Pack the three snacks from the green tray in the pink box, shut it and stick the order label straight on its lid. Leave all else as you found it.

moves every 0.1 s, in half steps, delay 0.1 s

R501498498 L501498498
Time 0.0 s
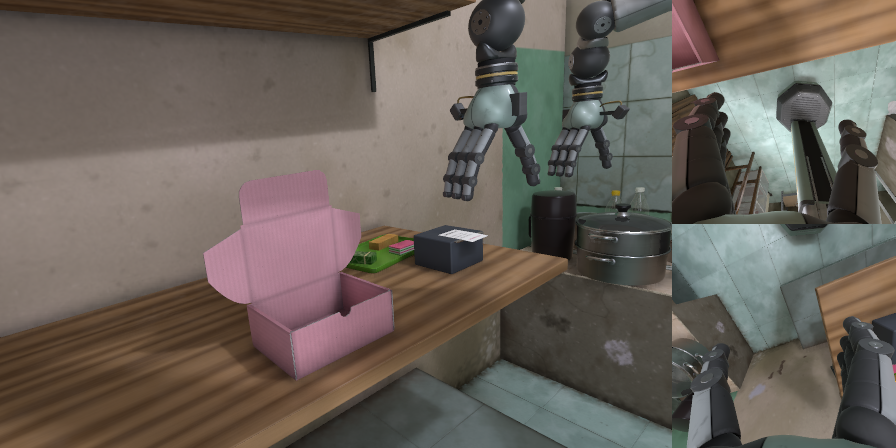C513 R643531488500600500406500465126t500425645i523574647m500574647r477574647e703437449 L562524411500600500593500536126t500576645i523426647m500426647r477426647e520429354

R501492498 L501492498
R502480497e494484501 L501478498e502482504
R502464497e496468502 L501462498e502464504
R502454497e496460502 L504454498e501458506
R502456497e494460501 L504456498e501458506
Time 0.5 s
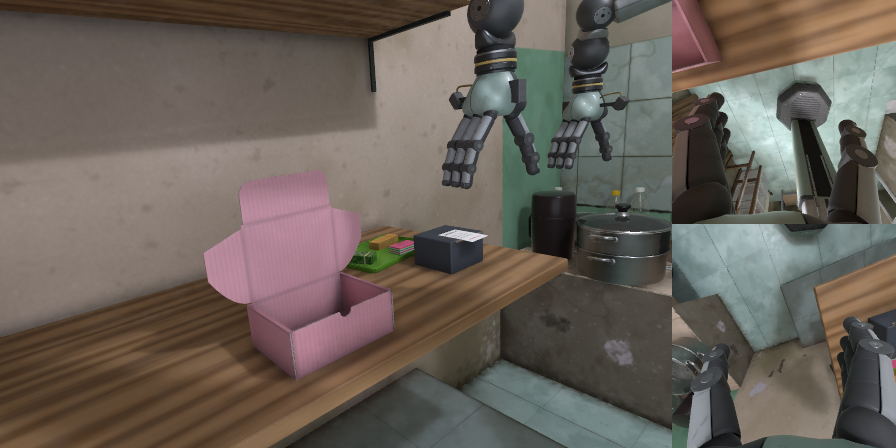C513 R643525488500600500406501465126t500425645i523574647m500574647r477574647e703433449 L562518411500600500593500536126t500576645i523426647m500426647r477426647e520424354

R501464498e493464503 L501466498e500462507
R501482498e493482503 L501482498
L501494498
hold
hold
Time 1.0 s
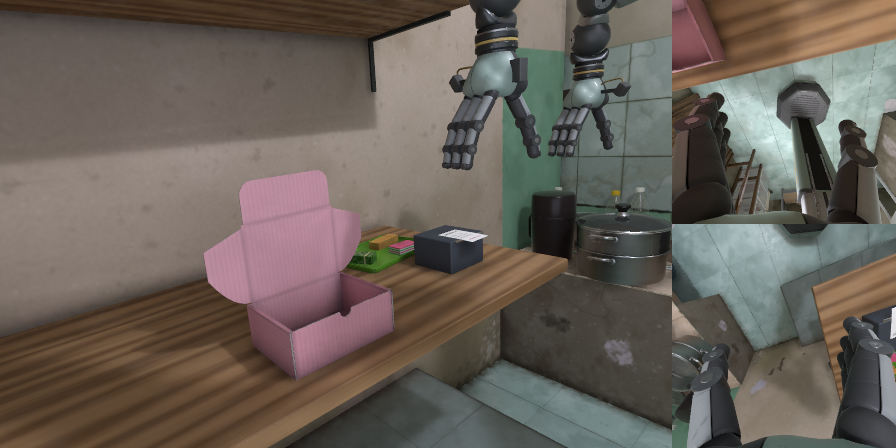C513 R643520488501600500406501465126t500425645i523574647m500574647r477574647e703426449 L562512411500600500593500536126t500576645i523426647m500426647r477426647e520417354

hold
hold
B503505506
B510517518
B518530532
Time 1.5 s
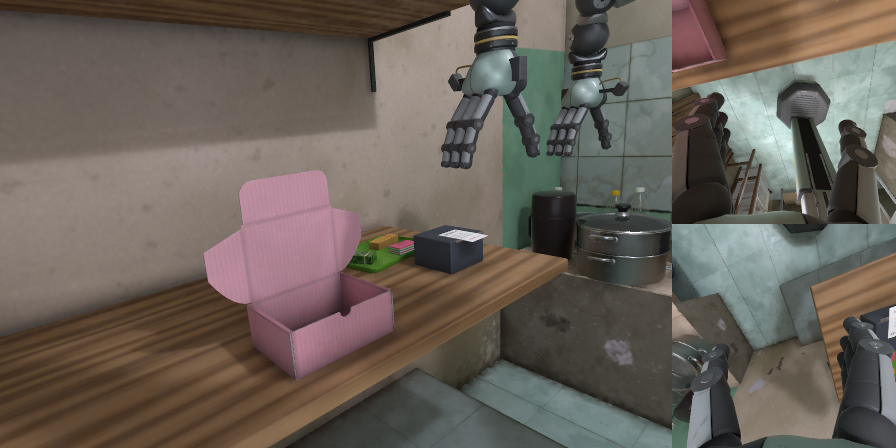C513 R641519488500600500407500464126t500425645i523574647m500574647r477574647e702425449 L561512410500600500593500537126t500576645i523426647m500426647r477426647e519417353

B523539541
B523539541
B520533535
B512520521
hold
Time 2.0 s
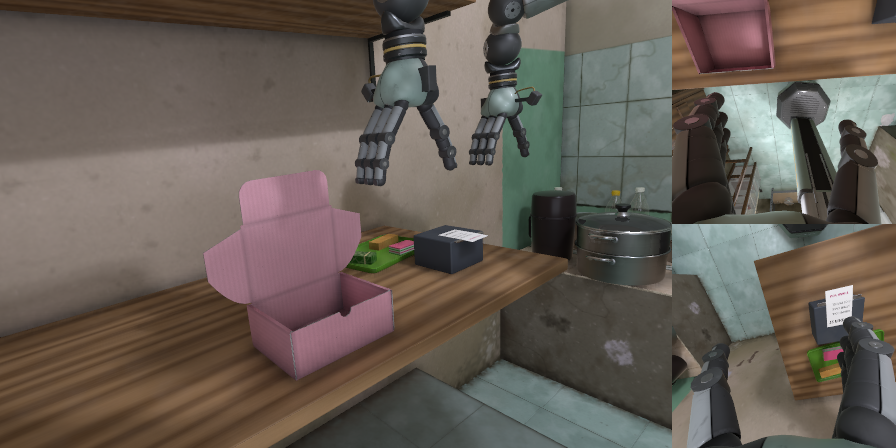C513 R593520488502600500413502451126t500425645i523574647m500574647r477574647e663426458 L525513399502600500587498549126t500576645i523426647m500426647r477426647e496417338

B499499501
B499499500
B501501502
B502503504
B503505505
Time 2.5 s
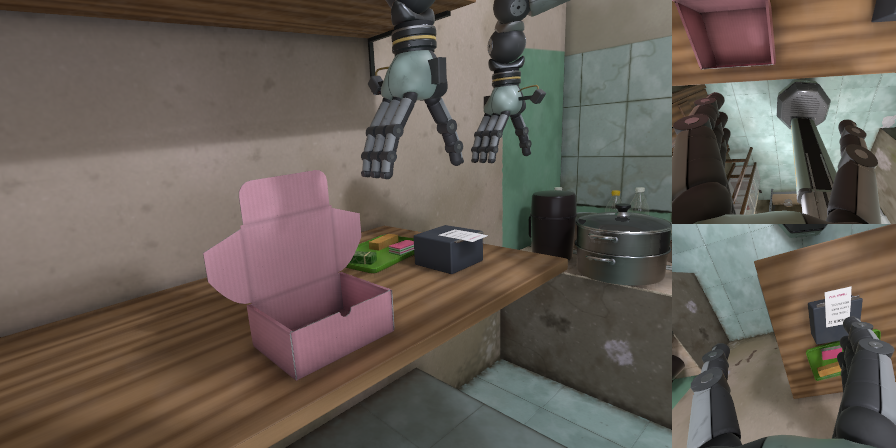C513 R596519488500600500413500451126t500425645i523574647m500574647r477574647e660425458 L528511399500600500587500550126t500576645i523426647m500426647r477426647e494417336

B504506505
B504506505
B504506506
B504506506
R503498500 B504506507
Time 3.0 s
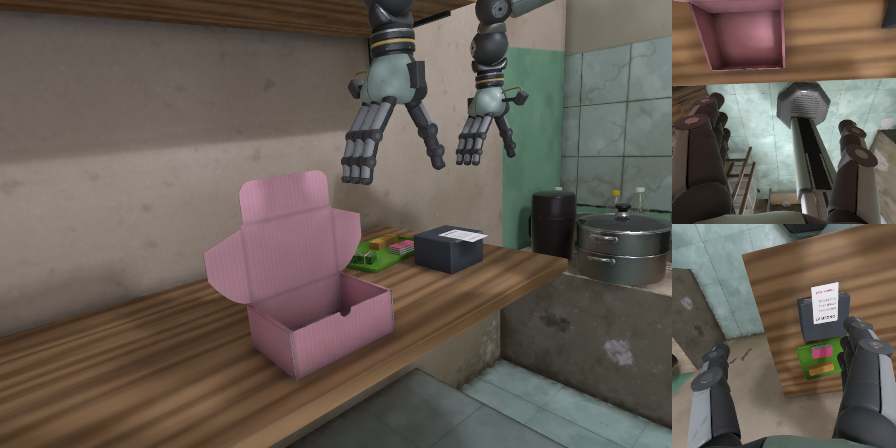C513 R588519487500600500414500449126t500425645i523574647m500574647r477574647e654425459 L522512396500600500586500552126t500576645i523426647m500426647r477426647e490417333

B504507508
B505508509
B505509509
B505509510
B505508510
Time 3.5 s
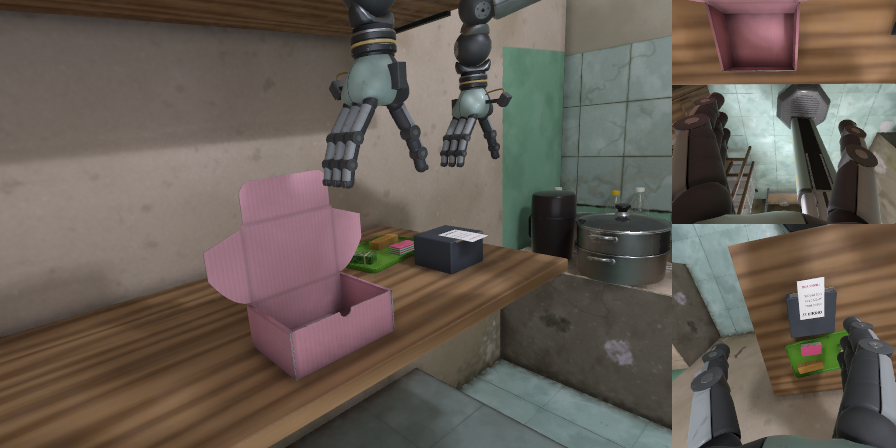C513 R578519486500600500416500446126t500425645i523574647m500574647r477574647e645425460 L514512393500600500584500555126t500576645i523426647m500426647r477426647e485417329

B506508510
B506509509
B506509509
B506509510
B506509510
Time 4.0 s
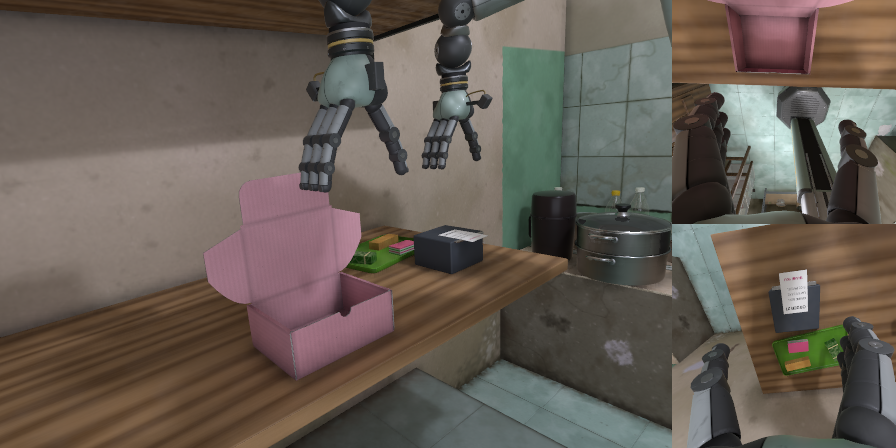C513 R566519484500600500418500443126t500425645i523574647m500574647r477574647e635425461 L507512389500600500582500558126t500576645i523426647m500426647r477426647e480417324

B505509509
B505509509
B505508509
B505508509
B504507508
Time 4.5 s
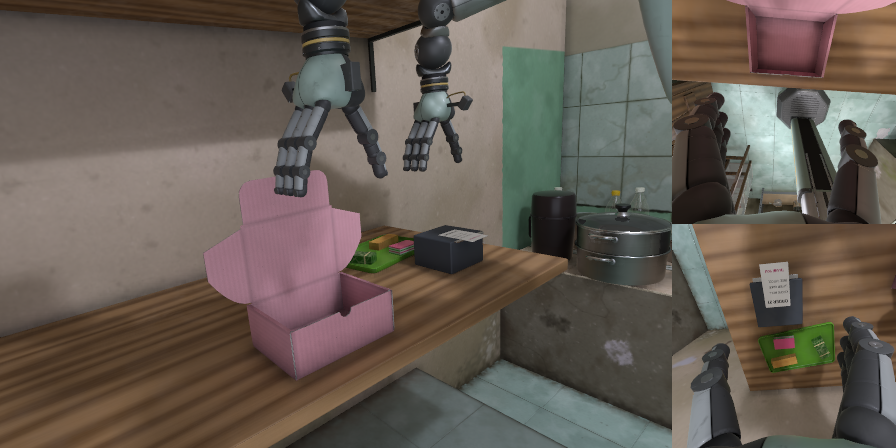C513 R555519481500600500420501440126t500425645i523574647m500574647r477574647e625425461 L499512385500600501580499560126t500576645i523426647m500426647r477426647e475417319

B504507508
B504506507
B504506506
B503505505
B503504505
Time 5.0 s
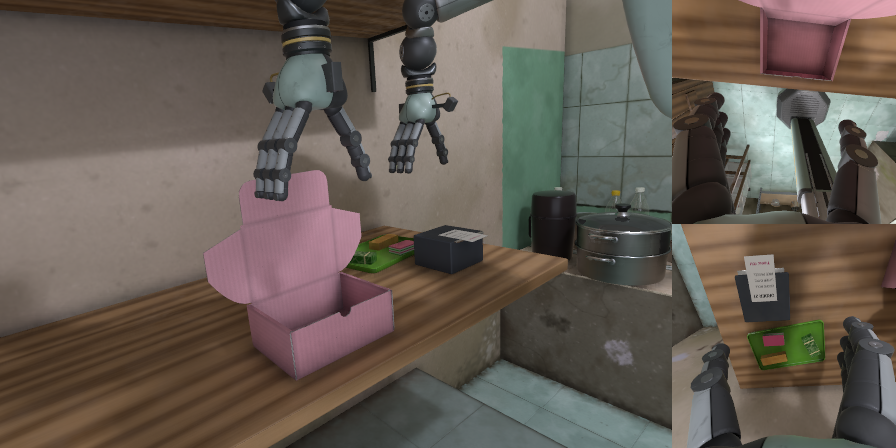C513 R547519480500600500422501438126t500425645i523574647m500574647r477574647e617425461 L493512381500600501578500563126t500576645i523426647m500426647r477426647e471417314

B503504504
B502503503
B501502502
B501501502
hold
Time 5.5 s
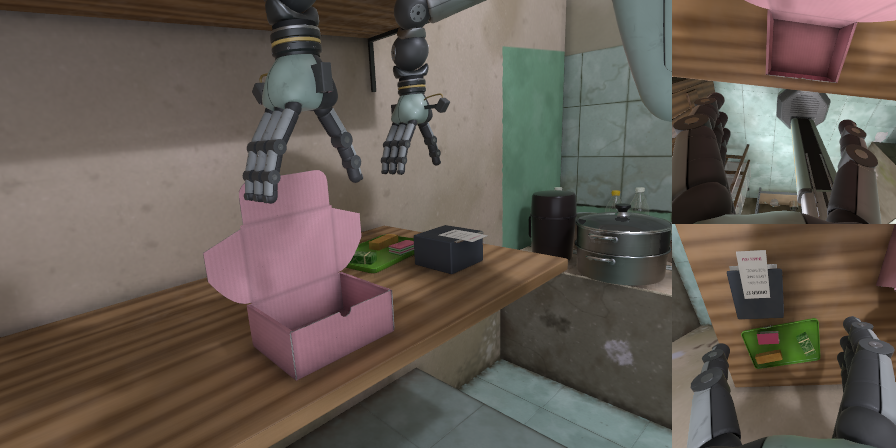C513 R543519479500600500422501437126t500425645i523574647m500574647r477574647e613425461 L491512380500600500577499564126t500576645i523426647m500426647r477426647e469417312

hold
hold
hold
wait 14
R507500500507500505500
R512500504516500511500
